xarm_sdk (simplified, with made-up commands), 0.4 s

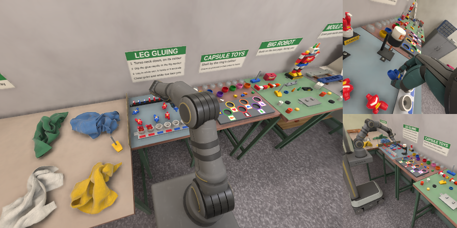R 548 -33 892, 21 0 -98, -11 -99 -2, 9, tips 13 24 104, 14 54 105, 5 38 53. Base. Head -15 48. Camera 16 138 1442, 65 -17 -74, -26 -97 0
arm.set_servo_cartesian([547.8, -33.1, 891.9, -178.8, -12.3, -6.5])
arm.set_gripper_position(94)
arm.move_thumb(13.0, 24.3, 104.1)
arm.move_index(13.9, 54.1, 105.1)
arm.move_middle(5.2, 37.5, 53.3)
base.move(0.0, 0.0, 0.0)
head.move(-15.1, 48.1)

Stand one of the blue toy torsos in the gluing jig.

arm.set_servo_cartesian([516.0, 14.6, 891.2, -177.9, -32.2, -5.7])
arm.set_gripper_position(0)
arm.move_thumb(14.6, 40.0, 99.2)
arm.move_index(15.6, 39.6, 100.0)
arm.move_middle(5.2, 37.0, 54.0)
base.move(0.1, -0.1, 0.0)
